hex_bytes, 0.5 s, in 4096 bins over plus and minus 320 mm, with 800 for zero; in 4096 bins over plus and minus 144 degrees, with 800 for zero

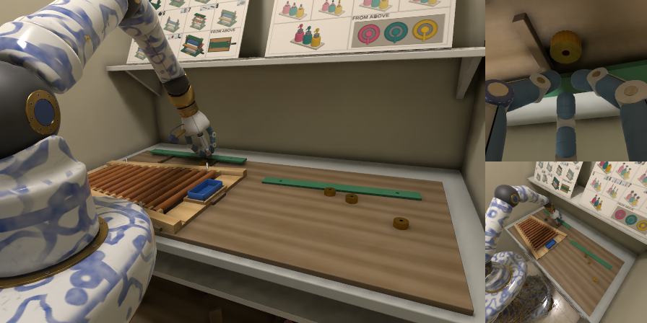R -130 297 975, 24 93 27, -34 -18 92, 12, tips 0 -14 147, 12 7 147, -13 7 146. Base. Camera 1147, -2 32 95, 100 5 0

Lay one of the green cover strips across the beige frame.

8187F283C7FC800809E8E800800800800800800800800800800800800
